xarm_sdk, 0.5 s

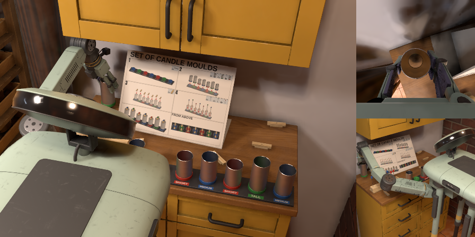R 853 230 111, 40 -15 -91, -35 -94 0, 53. Camera -478 -339 1017, 78 16 -60, 22 -97 3
arm.set_servo_cartesian([852.6, 230.0, 110.9, -179.9, -25.0, -20.4])
arm.set_gripper_position(376)

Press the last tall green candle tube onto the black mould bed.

arm.set_servo_cartesian([766.3, 294.7, 139.1, -181.4, -22.1, -24.2])
arm.set_gripper_position(287)
